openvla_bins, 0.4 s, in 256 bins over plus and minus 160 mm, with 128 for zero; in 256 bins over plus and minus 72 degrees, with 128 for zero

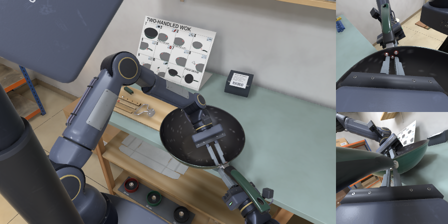R 190 203 806, -44 -65 61, 85 -8 53, 7. L 181 173 822, 39 90 -19, -92 40 2, 13. Base. Camera 746, 0 -74 -67

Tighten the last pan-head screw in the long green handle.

128 128 128 128 128 128 10 125 127 128 106 74 154 21 128 128 128
